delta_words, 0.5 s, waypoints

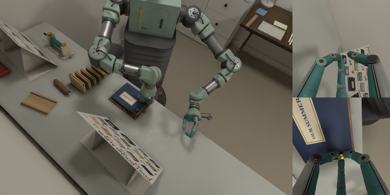R 113 917 606, 0 100 1, 98 0 19, 13, tips 0 -15 146, 11 7 146, -13 8 146. L 341 879 385, -27 8 -96, 15 -98 -13, 12, tips 0 27 147, 8 -4 147, -5 -3 145. Base. Camera 968, 10 82 56, 99 -12 0

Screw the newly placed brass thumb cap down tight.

R up 1 near 1 cw 37 close 13t500509495i487495493m512490492 L right 0 tipaway 0 close 2i498500499m501500499 B500500500
